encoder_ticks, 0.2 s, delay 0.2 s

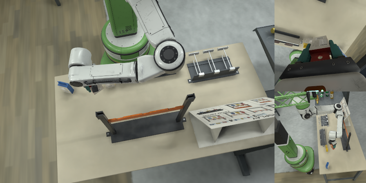R joints -22 79 109 121 -70 -81 51, 579 -206 961, 0 0 -100, 44 -90 0, 58. Torso joints 537. Base. Camera 1019 -45 1842, -38 3 -92, 19 98 -5
1802,2942,3285,3425,1249,1130,2627,58,537,0,0,2048

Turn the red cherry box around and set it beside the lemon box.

1952,2882,3358,3353,1327,1189,2832,48,537,0,0,2048
